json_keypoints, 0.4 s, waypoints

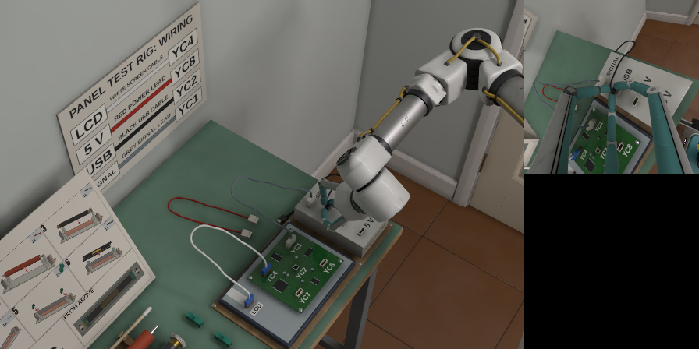R 512 -208 84, 48 -35 -80, -81 15 -56, 8, tips 0 -5 199, 11 5 200, -13 8 200. Base. Camera 172 761 1437, 29 -56 -78, -89 -46 0
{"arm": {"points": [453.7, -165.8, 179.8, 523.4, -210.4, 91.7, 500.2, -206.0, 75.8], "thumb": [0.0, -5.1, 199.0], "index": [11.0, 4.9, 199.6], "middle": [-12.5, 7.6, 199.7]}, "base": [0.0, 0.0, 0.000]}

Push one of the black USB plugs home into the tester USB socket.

{"arm": {"points": [454.6, -164.6, 179.6, 520.9, -208.6, 89.1, 504.6, -205.5, 77.9], "thumb": [0.0, -4.4, 198.9], "index": [5.8, 2.9, 197.9], "middle": [-8.7, 6.6, 198.8]}}
